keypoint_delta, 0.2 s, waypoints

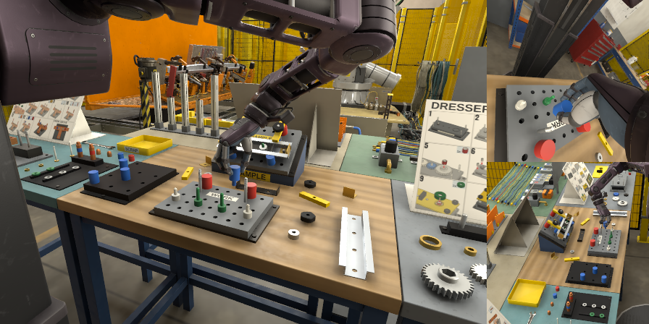R -15 248 631, -2 100 -1, -93 -2 -36, 18, tips 12 22 104, 20 51 106, 5 53 105, -8 35 47, -18 35 43. Base. Camera 366, 1 34 94, 100 -2 0

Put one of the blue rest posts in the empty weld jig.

R512531489490500496518501507t502515496i498492497m500494498r499501499l501499501 B501501500
